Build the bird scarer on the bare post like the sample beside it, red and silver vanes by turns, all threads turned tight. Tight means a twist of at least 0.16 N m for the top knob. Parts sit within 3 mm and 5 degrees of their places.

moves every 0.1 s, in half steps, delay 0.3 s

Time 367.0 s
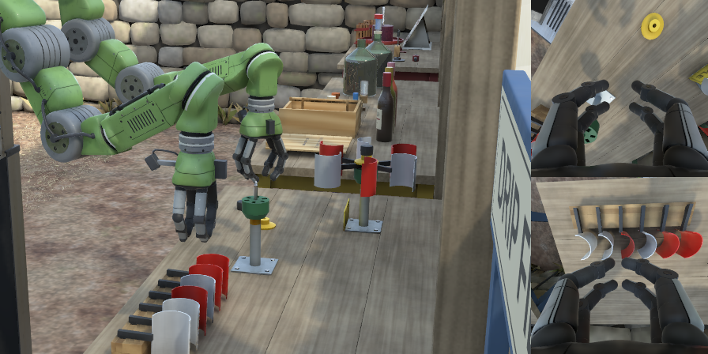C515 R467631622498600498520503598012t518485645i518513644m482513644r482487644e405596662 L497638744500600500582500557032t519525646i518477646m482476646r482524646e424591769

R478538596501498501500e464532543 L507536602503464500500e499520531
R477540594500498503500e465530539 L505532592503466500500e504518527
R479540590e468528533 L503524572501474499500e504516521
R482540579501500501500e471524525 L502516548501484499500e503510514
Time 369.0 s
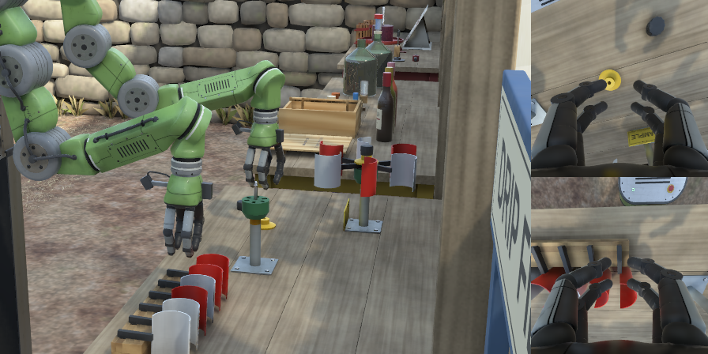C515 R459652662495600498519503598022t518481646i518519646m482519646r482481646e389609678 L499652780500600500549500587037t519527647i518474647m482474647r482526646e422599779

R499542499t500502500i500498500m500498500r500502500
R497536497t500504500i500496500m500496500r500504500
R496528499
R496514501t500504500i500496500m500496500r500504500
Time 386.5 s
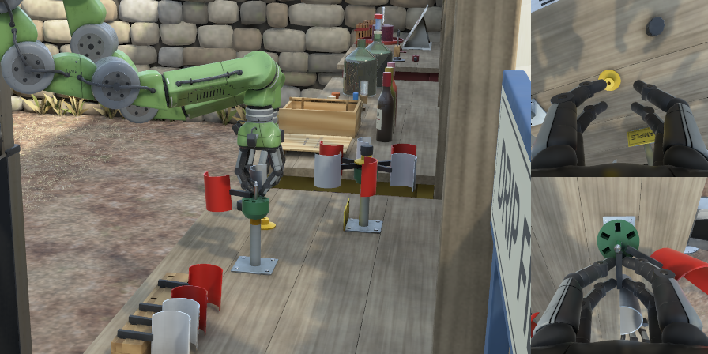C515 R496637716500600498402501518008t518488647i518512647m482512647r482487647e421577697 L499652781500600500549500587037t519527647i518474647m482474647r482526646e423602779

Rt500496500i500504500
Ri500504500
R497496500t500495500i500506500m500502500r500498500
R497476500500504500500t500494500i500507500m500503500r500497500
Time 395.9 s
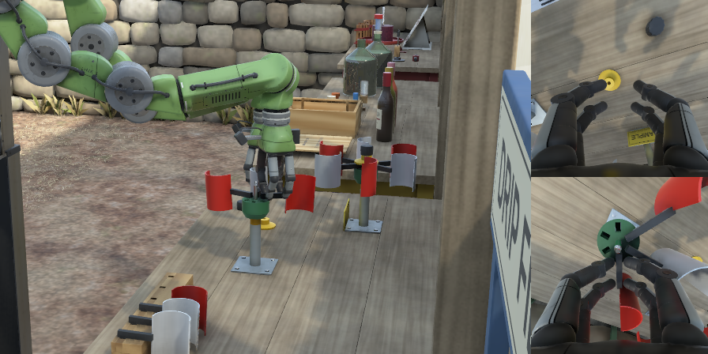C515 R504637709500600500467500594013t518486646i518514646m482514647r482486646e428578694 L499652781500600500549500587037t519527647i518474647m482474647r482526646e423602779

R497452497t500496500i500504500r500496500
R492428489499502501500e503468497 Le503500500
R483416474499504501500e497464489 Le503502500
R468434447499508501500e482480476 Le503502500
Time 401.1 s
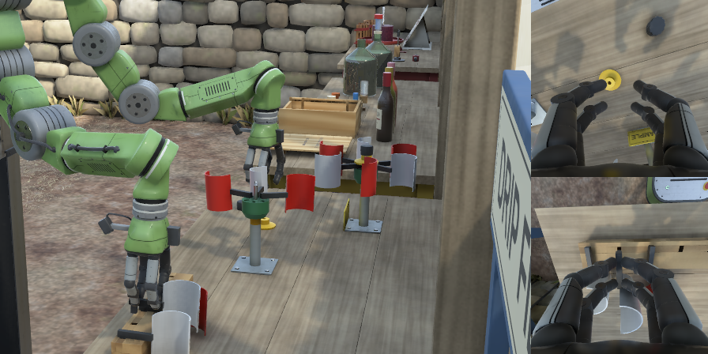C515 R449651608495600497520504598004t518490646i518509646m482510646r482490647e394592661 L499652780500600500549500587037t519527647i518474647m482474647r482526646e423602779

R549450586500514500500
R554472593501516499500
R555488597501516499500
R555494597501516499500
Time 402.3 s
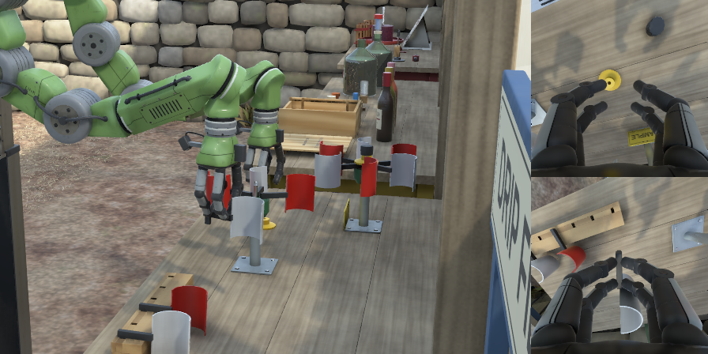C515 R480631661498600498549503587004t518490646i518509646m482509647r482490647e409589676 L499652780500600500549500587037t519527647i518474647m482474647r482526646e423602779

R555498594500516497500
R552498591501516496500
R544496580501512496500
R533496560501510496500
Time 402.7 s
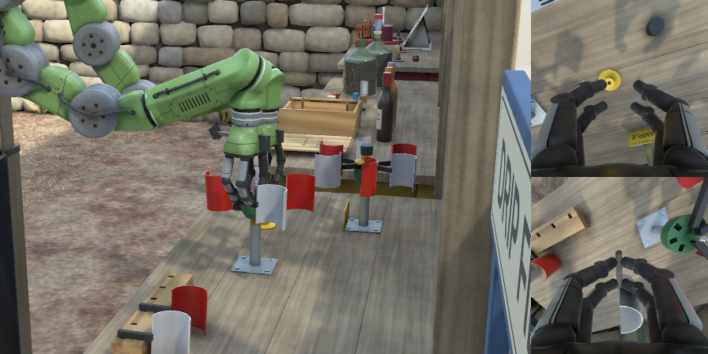C515 R492631682499600498559503581004t518490646i518509646m482510647r482490647e419586684 L499652780500600500549500587037t519527647i518474647m482474647r482526646e423602779

R521498536
R507498513
R499498501501500499500
hold
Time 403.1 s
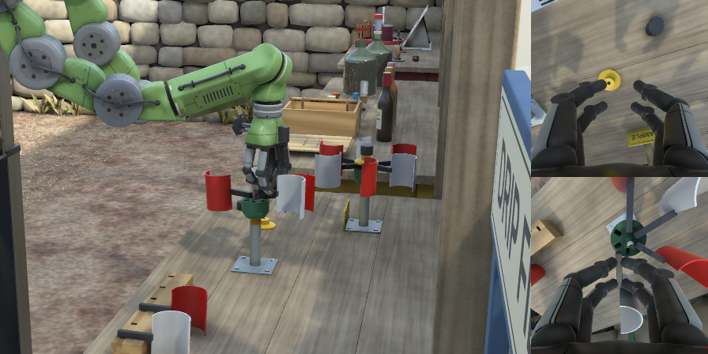C515 R501631698500600498566501575004t518490646i518509646m482510647r482490647e426583690 L499652781500600500549500587037t519527647i518474647m482474647r482526646e423602779

hold
hold
R499502499t500511495i500484492m500482491r500519491
R499508496497500500500t500509496i500486493m500484493r500516492
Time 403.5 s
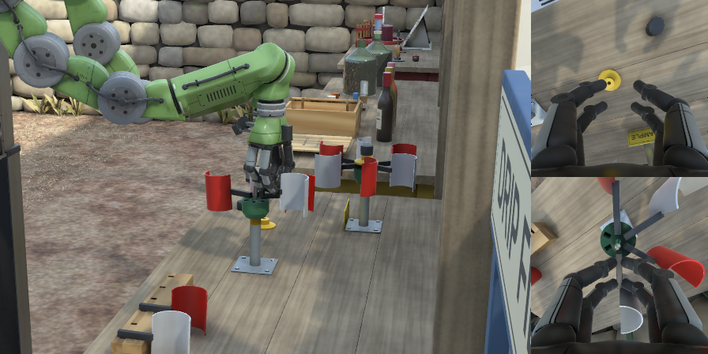C515 R502631699501600498566501575004t518490646i518509646m482509647r482490647e426583690 L499652781500600500549500587037t519527647i518474647m482474647r482526646e423602779

R499512496t500508496i500487494m500486494r500515493
R497516497t500507497i500488495m500487495r500514494
R497520500i500489495r500513494
R496522499t500507497i500490496m500488495r500512495
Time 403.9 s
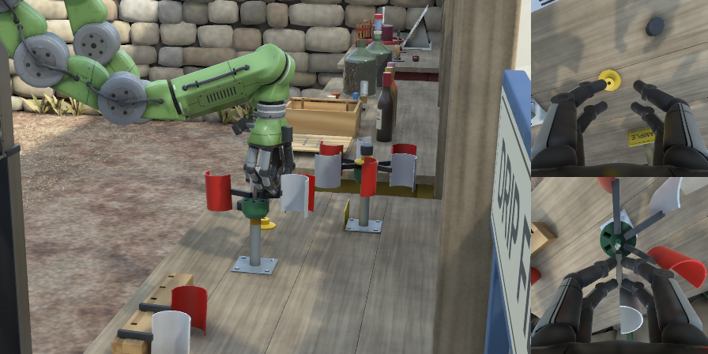C515 R502632699500600497566502575004t518490646i518510646m482510647r482490646e426583690 L499652781500600500549500587037t519527647i518474647m482474647r482526646e423602779

R496514499t500506497
Ri500491496m500489495r500511495
Rt500506498
hold
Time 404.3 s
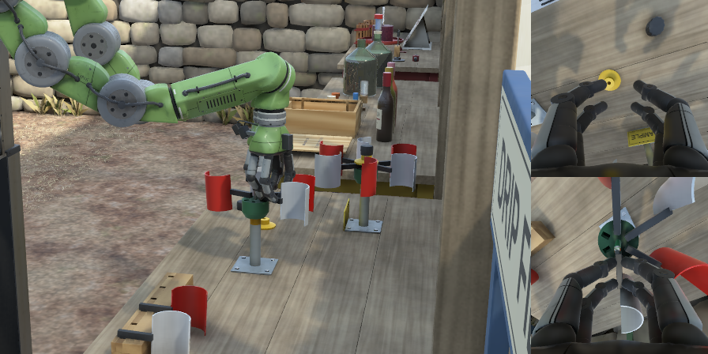C515 R502637699500600497566502575005t518490646i518510646m482510647r482490647e426585690 L499652781500600500549500587037t519527647i518474647m482474647r482526646e423602779

hold
hold
hold
hold
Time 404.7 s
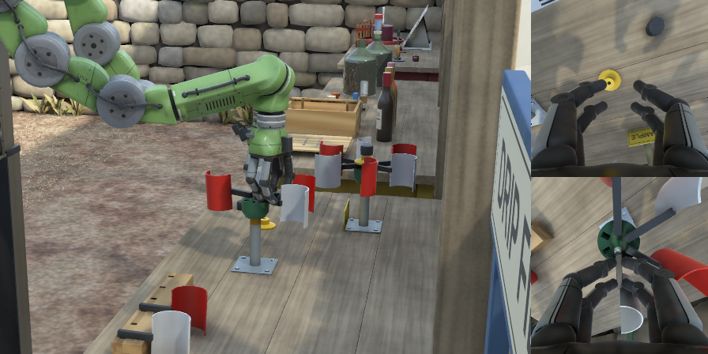C515 R502637699501600497566502575005t518489646i518510646m482510647r482490647e426585690 L499652781500600500549500587037t519527647i518474647m482474647r482526646e423602779

hold
Rt500503499i500496498m500495498r500506498
Rt500500499i500499500m500499500r500501500
Rt500499500i500501500m500501500r500499500
Rt500498500i500501500m500501500r500498500
Rt500498500i500502499m500502499r500498499
Rt500497500i500503500m500503500r500497500
R497498497t500498500r500498500
R497498497
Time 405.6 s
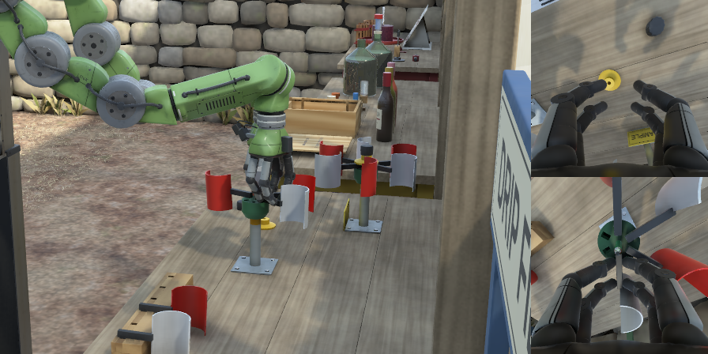C515 R502637699501600497566502575009t518487646i518512646m482512647r482488647e426585690 L499652781500600500549500587037t519527647i518474647m482474647r482526646e423602779

R497486497t500496500i500505500m500505500r500495500
R497464500
R494438494500498500500i500504500
R486418483500496500500e503466494 Le503500500
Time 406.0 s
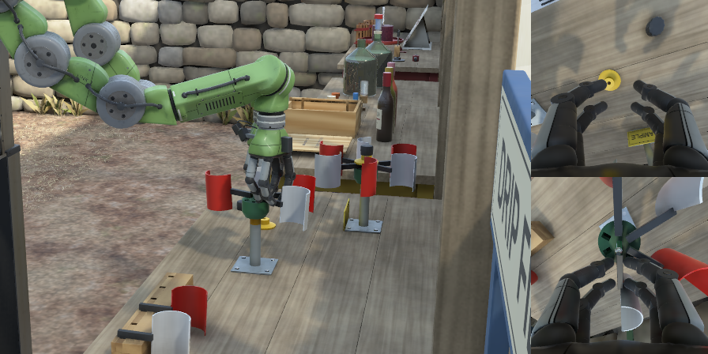C515 R502637699500600497566502575013t518485646i518514646m482514647r482486647e425585690 L499652781500600500549500587037t519527647i518474647m482474647r482526646e423602779

R471426461499494501500
R454456436500488503500
R445492417501484504500
R442520411500484503500
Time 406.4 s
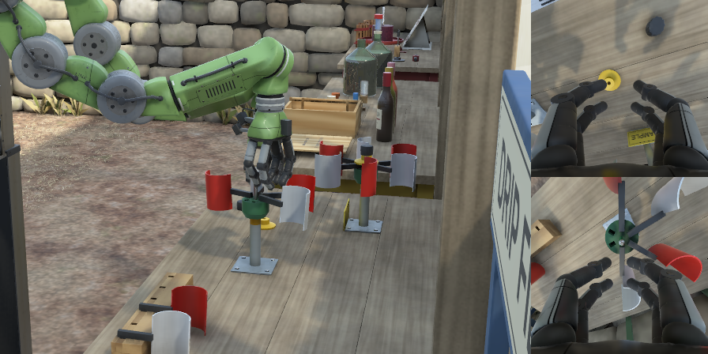C515 R500623696501600497565501576021t518481646i518519646m482519647r482481647e424580688 L499652781500600500549500587037t519527647i518474647m482474647r482526646e423602779

R441536413499484504500
R442540414499484504500
R444540416500482503500
R443540418500482503500
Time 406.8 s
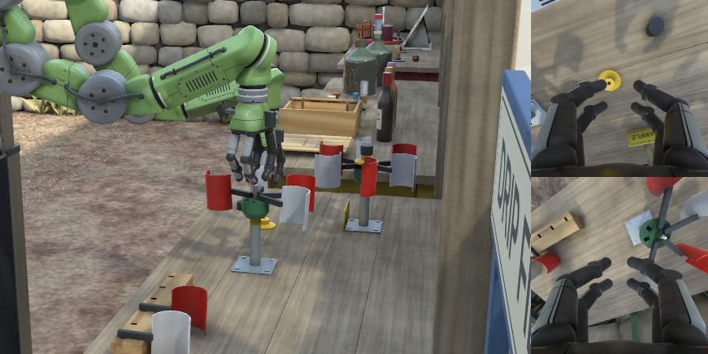C515 R489623680500600498556502583022t518481646i518519646m482519647r482481647e414584681 L499652781500600500549500587037t519527647i518474647m482474647r482526646e423602779

R443540418500484503500
R443540418499484504500
R442542417499484504500
R444540416499484501500
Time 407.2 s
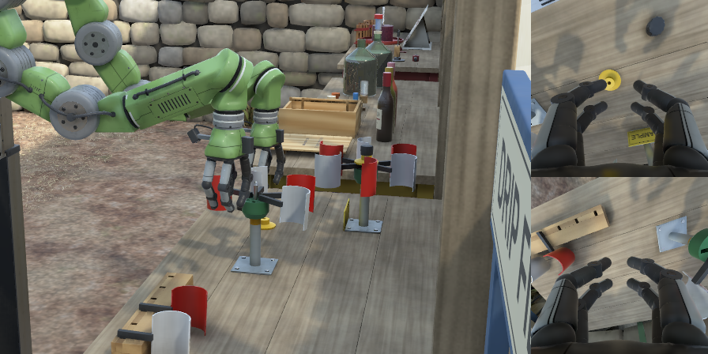C515 R478632662498600498544503590022t518481646i518519646m482519647r482481647e404590675 L499652781500600500549500587037t519527647i518474647m482474647r482526646e423602779

R445540417499484501500
R445540420500484503500
R445538420500484503500
R445538423500486503500
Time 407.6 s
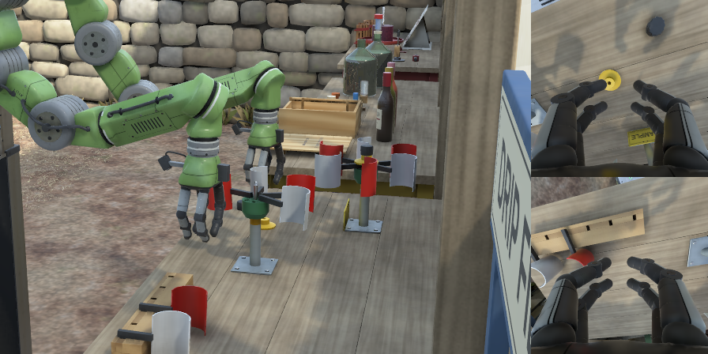C515 R466641643497600498533503594022t518481646i518519646m482519647r482481647e396593671 L499652780500600500549500587037t519527647i518474647m482474647r482526646e423602779

R453534434499488501500
R466524450499490501500
R478514468499494501500
R489504488
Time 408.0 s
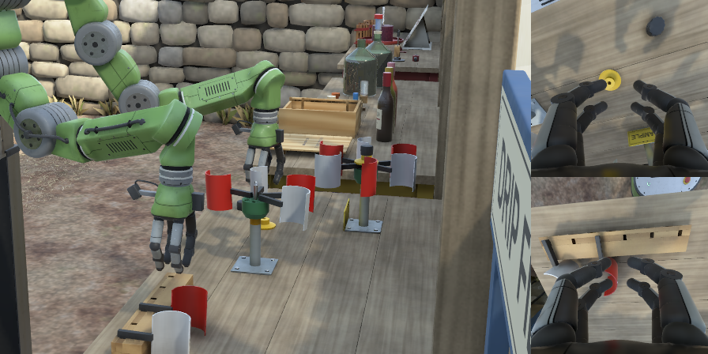C515 R454649626495600498522503597022t518481646i518519646m482519647r482481647e392596668 L499652780500600500549500587037t519527647i518474647m482474647r482526646e423602779

hold
hold
hold
hold
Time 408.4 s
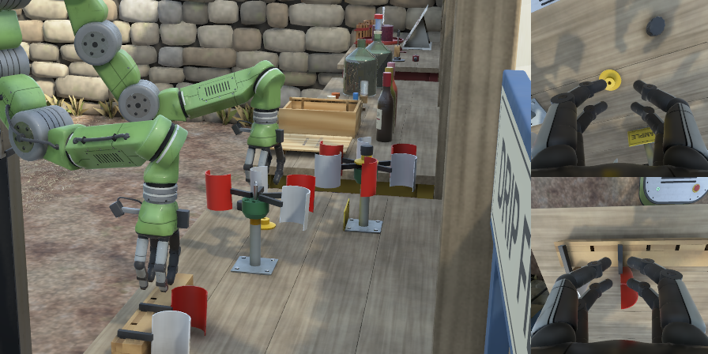C515 R451652620495600498519503598022t518481646i518519646m482519647r482481647e391596667 L499652780500600500549500587037t519527647i518474647m482474647r482526646e423602779

hold
R501498501
hold
hold
hold
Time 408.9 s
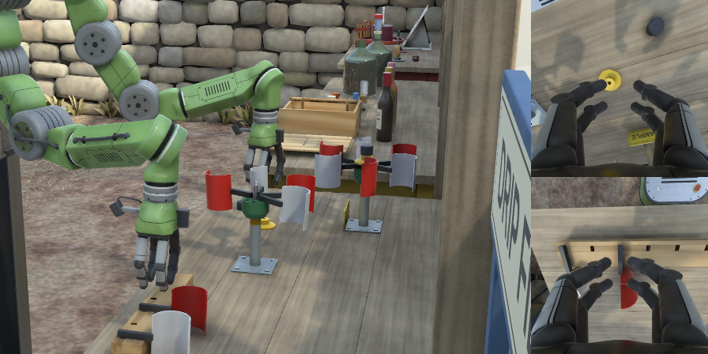C515 R451652621495600497519504598022t518481646i518519646m482519647r482481647e391596667 L499652780500600500549500587037t519527647i518474647m482474647r482526646e423602779

R496516501
R496532501501500499500
R496542501
R497540500500502497500t500502501i500498501m500496500r500503500
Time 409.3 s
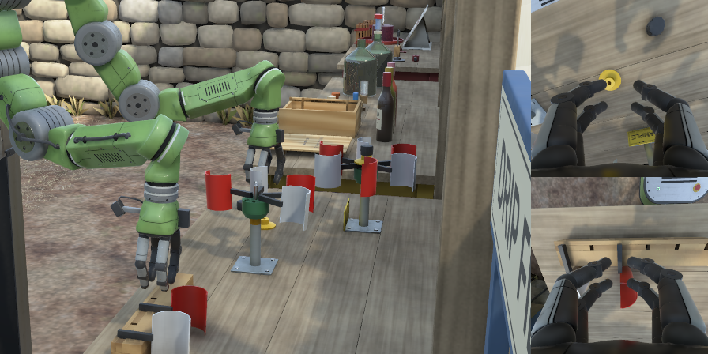C515 R451652621495600497519504598022t518481646i518519646m482519647r482481647e391596667 L499652780500600500549500587037t519527647i518474647m482474647r482526646e423602779

R497536500t500504501i500496501m500494500r500505500
R497526500t500505500i500495500r500505500
R497514500t500506500i500494500m500494500r500505500
Rt500506500i500494500m500494500r500505500
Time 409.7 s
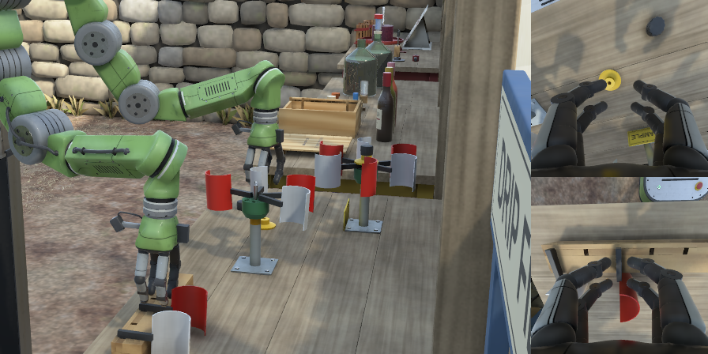C515 R451661621496600498519503598020t518482647i518518647m482517647r482482647e390599667 L499652780500600500549500587037t519527647i518474647m482474647r482526646e423602779

Rt500505500i500494500m500494500r500505500
Rt500501500i500494500m500499500r500506500
Rt500503499i500497499m500496499r500503499
Rt500509496i500490495m500489495r500510495
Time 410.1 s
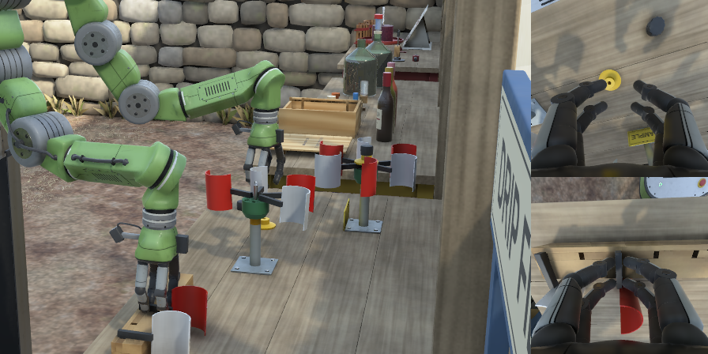C515 R451664621496600498519503598007t518488647i518512647m482511647r482488647e390599667 L499652780500600500549500587037t519527647i518474647m482474647r482526646e423602779

R499496501t500514493i500484491m500482491r500516491
R500480503t500516492i500480489m500478488r500520489
R503462509500504500500i500480490m500479489r500520490
R515458533500518500500m500479490
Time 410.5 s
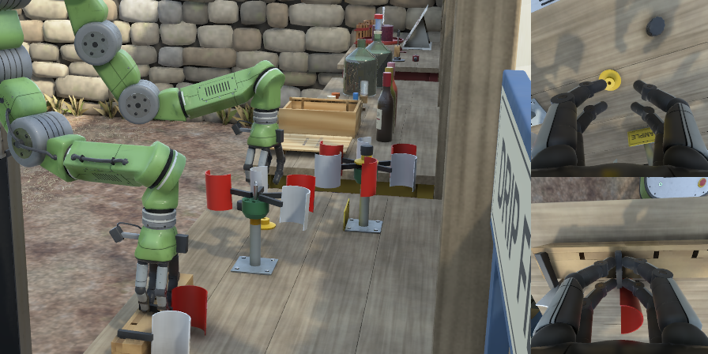C515 R451664621496600498519503598005t518489647i518510647m482510647r482489647e390599667 L499652780500600500549500587037t519527647i518474647m482474647r482526646e423602779

R530462557499532499500r500519491
R540462573499542499500
R545462584499548499500
R547460589499550499500
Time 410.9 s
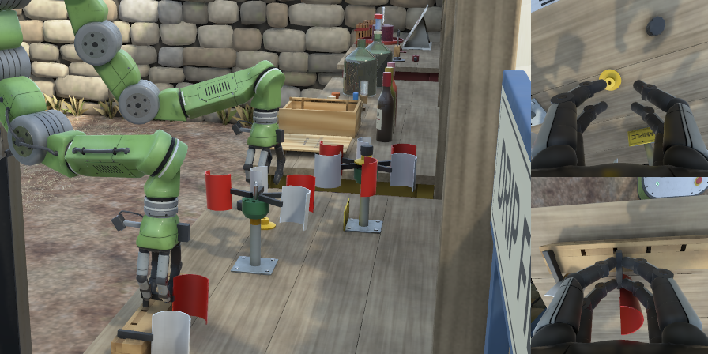C515 R453657625496600498528503596004t518490646i518510646m482509647r482490646e391598669 L499651780500600500549500587037t519527647i518474647m482474647r482526646e423602779

R547460589500550497500
R548458587500550497500
R547460586500550497500
R547460586500550497500
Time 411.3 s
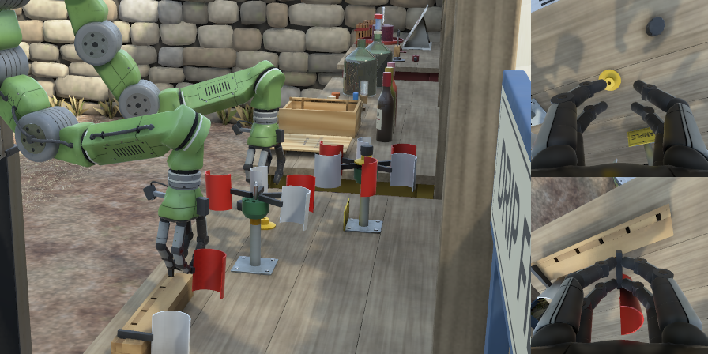C515 R463649643496600497560505580004t518490646i518510646m482509647r482490646e394597673 L499652780500600500549500587037t519527647i518474647m482474647r482526646e423602779

R545460587500552497500
R547460589500550497500
R547460589501550496500
R547458586501550496500
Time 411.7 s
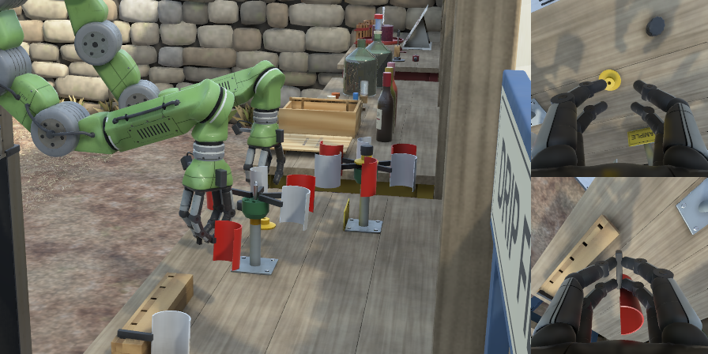C515 R473640662497600497585504552004t518490646i518510646m482509647r482490646e402595677 L499652780500600500549500587037t519527647i518474647m482474647r482526646e423602779

R545458584500550497500
R544462583500550497500
R538472577500548497500
R526494553501540496500
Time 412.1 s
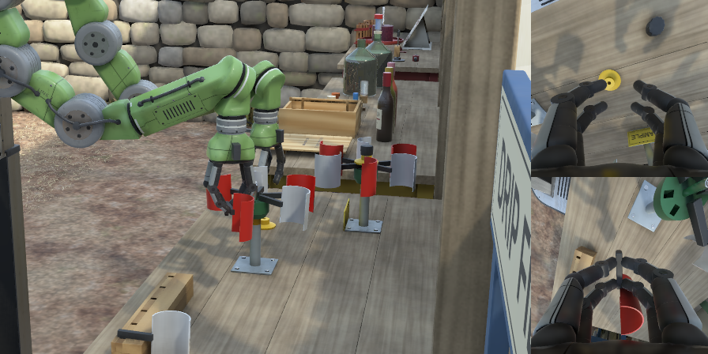C515 R484632681498600498598502517004t518490646i518510646m482509647r482490646e412591683 L499652781500600500549500587037t519527647i518474647m482474647r482526646e423602779

R511516526503530497500
R501518507501516499500
R499506499501506499500
hold
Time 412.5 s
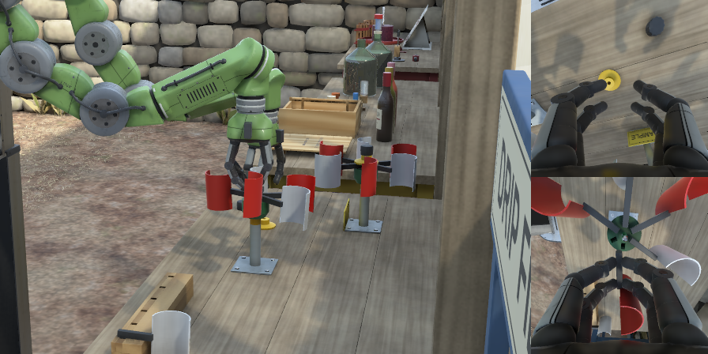C515 R492629695499600498599500485004t518490646i518510646m482509647r482490646e418589688 L499652781500600500549500587037t519527647i518474647m482474647r482526646e423602779

hold
hold
hold
R497498497
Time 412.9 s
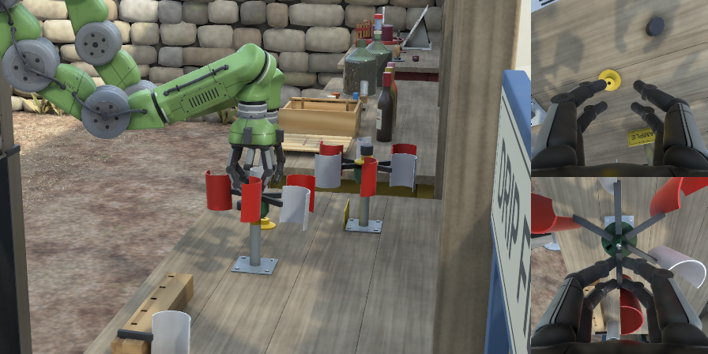C515 R492631696499600499598500480004t518490646i518510646m482509647r482490646e418590688 L499652780500600500549500587037t519527647i518474647m482474647r482526646e423602779

hold
hold
R496498499
hold
hold
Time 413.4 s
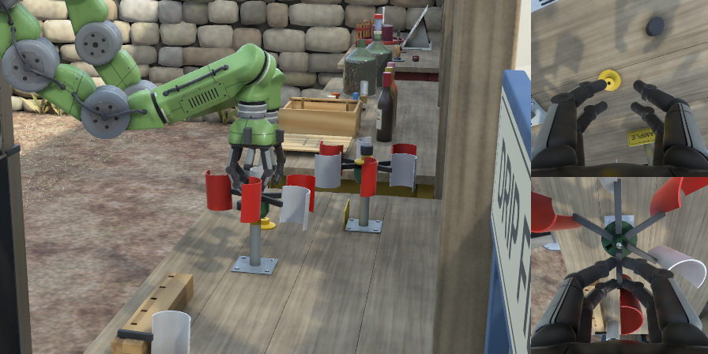C515 R492631695500600499598500480004t518490646i518510646m482509647r482490646e418590688 L499652781500600500549500587037t519527647i518474647m482474647r482526646e423602779

R499502499499498496500t500512495i500482492m500482491r500516493
R499508499499498493500t500511496i500484493m500484493r500514494
R497514497t500510496i500486493m500485493r500513495
R497516497t500509496i500487494m500486494r500512495
R497520497m500487494
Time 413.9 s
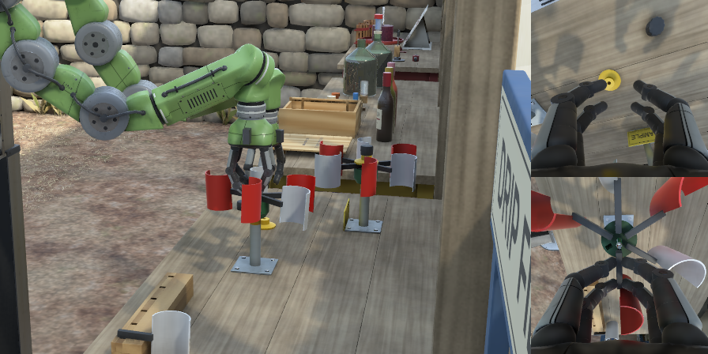C515 R492632695502600498598498481004t518490647i518510647m482509647r482490646e417591688 L499652781500600500549500587037t519527647i518474647m482474647r482526646e423602779

R497522500r500511495
R497514500t500508497i500488495m500488495
Rr500511496
hold
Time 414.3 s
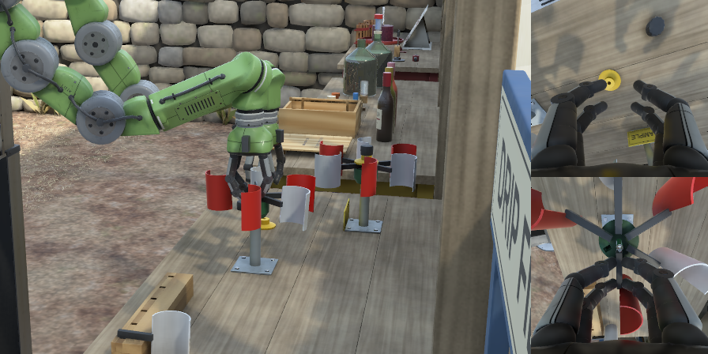C515 R492636695502600498598497481004t518490647i518510647m482509647r482489647e416593688 L499652781500600500549500587037t519527647i518474647m482474647r482526646e423602779

Ri500489495r500510496
Rt500506498i500491497m500491497r500508497
Rt500502499i500497499m500497499r500503499
Rt500499500i500501500m500501500r500499500
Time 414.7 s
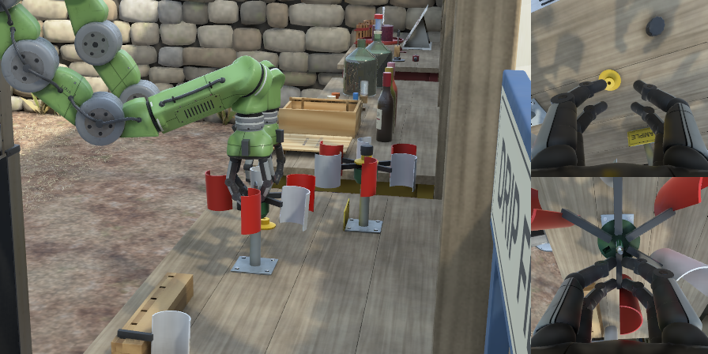C515 R492637695503600498598497481004t518490647i518510647m482509647r482489647e416593688 L499652780500600500549500587037t519527647i518474647m482474647r482526646e423602779

Rt500498500
Rt500498500i500501500m500501500r500498500
Rt500497500i500502500m500502500r500498500
Rt500495500i500504500m500504500r500496500
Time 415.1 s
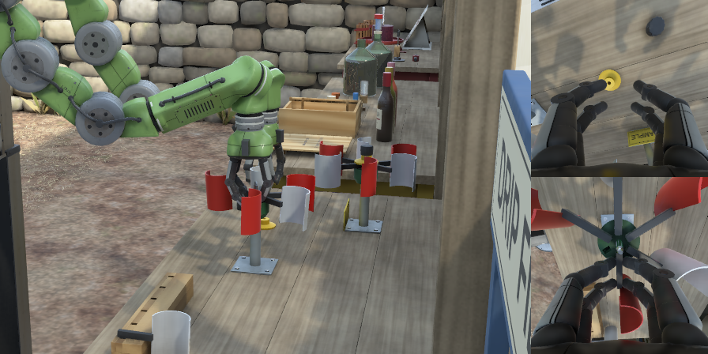C515 R492637695503600498598497481007t518489647i518512647m482511647r482488647e416593688 L499652781500600500549500587037t519527647i518474647m482474647r482526646e423602779

Rt500495500
Rt500496500r500499500
Rm500501499
R497496497t500496500i500502500m500503500r500498500
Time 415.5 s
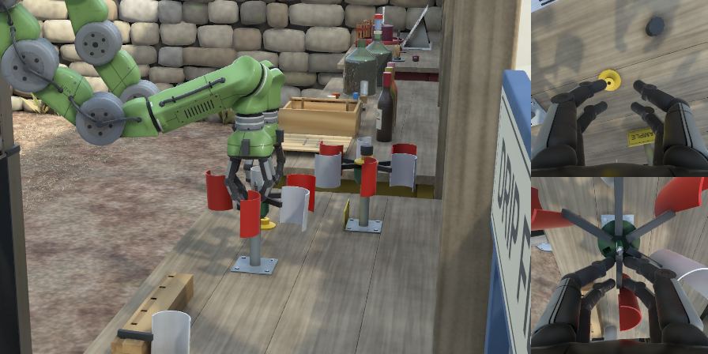C515 R492637695503600498598497481015t518484647i518515647m482514647r482484647e416593688 L499652781500600500549500587037t519527647i518474647m482474647r482526646e423602779

R497476497500498500500t500495500i500503500m500504500r500497500
R499452499500492500500t500498500
R497426497500480500500t500501500e514460500 Le503500500
R493414490499468501500e510440496 Le503502500
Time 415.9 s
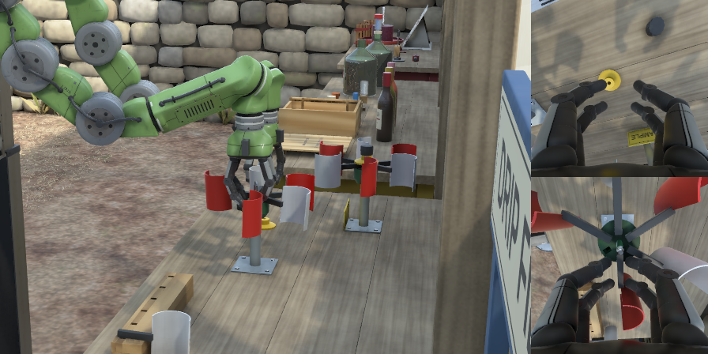C515 R492635695503600498598497482021t518480647i518517647m482517647r482483647e416593688 L499652781500600500549500587037t519527647i518474647m482474647r482526646e423602779

R479428461499458504500e493438484 Le503502500
R466458433499454504500e474450473 Le503502500
R459492414500456503500e462470467 Le503502500
R458518407500460503500e460492467 Le503502500
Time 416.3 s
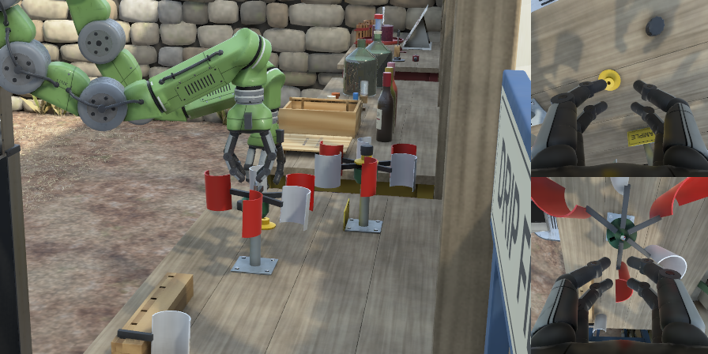C515 R490620692502600498600498503022t518481647i518519647m482519647r482481647e416583686 L499652781500600500549500587037t519527647i518474647m482474647r482526646e423603779

R456530406499464504500 Le506492500
R458532407499466504500
R458532410499466501500
R458534410499464501500
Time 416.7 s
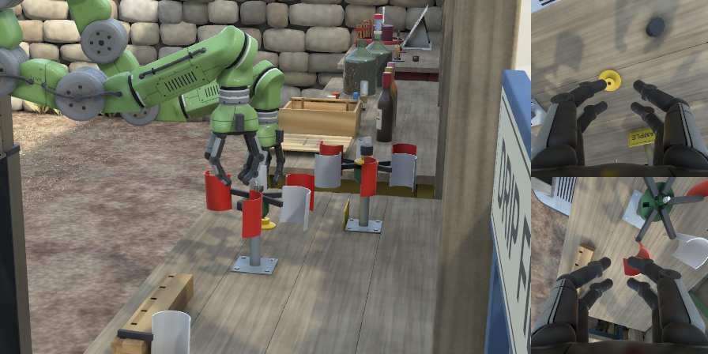C515 R481622672500600498594500533022t518481647i518519647m482519647r482481647e407580679 L499652780500600500549500587037t519527647i518474647m482474647r482526646e423603779

R456534409500464503500
R456532409499466504500
R456532409497466503500
R456534409499464501500
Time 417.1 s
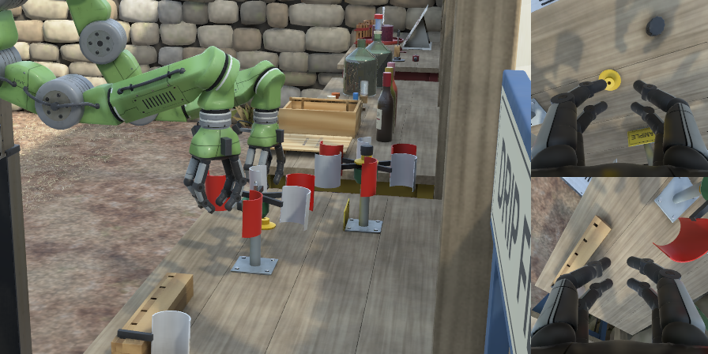C515 R473629653499600499582502557022t518481647i518519647m482519647r482481647e400583674 L499652781500600500549500587037t519527647i518474647m482474647r482526646e423603779

R456534409500464503500
R456532412500466503500
R458532410499466501500
R456534409499466501500
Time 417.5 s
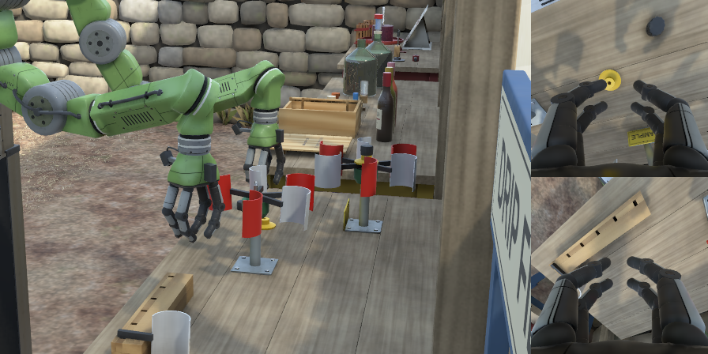C515 R464637633498600498564503576022t518481647i518519647m482519647r482481647e397584668 L499652780500600500549500587037t519527647i518474647m482474647r482526646e423603779

R458532410500464503500
R458532410500464503500
R458530413499466501500
R460528421499470501500
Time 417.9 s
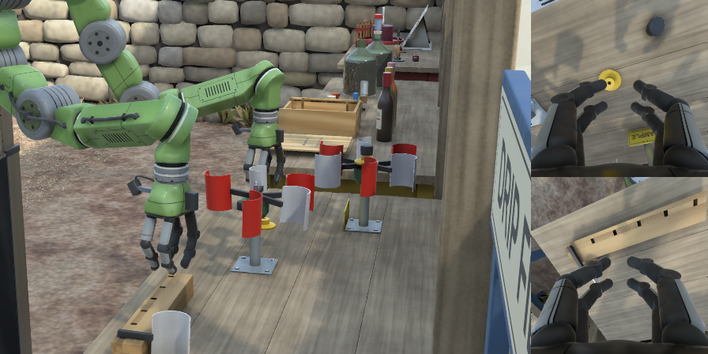C515 R455644613496600498543503590022t518481647i518519647m482519647r482481647e396585661 L499652780500600500549500587037t519527647i518474647m482474647r482526646e423603779

R470522437499476501500
R478516454499482501500
R488506479499490501500
hold
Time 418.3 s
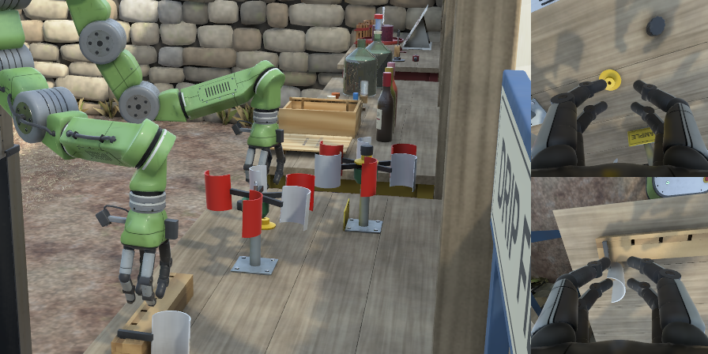C515 R447651596496600498521503598022t518481647i518519647m482519647r482481647e396584653 L499652780500600500549500587037t519527647i518474647m482474647r482526646e423603779

hold
hold
R499498501
hold
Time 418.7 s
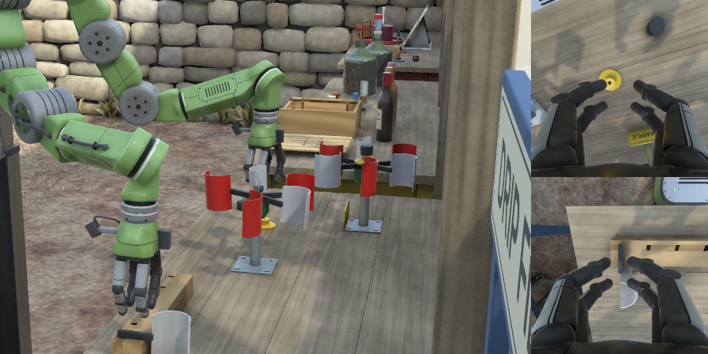C515 R446652593495600498517503599022t518481647i518519647m482519647r482481647e397584652 L499652780500600500549500587037t519527647i518474647m482474647r482526646e423603779

R500498503
hold
hold
hold
R496516501499502499500
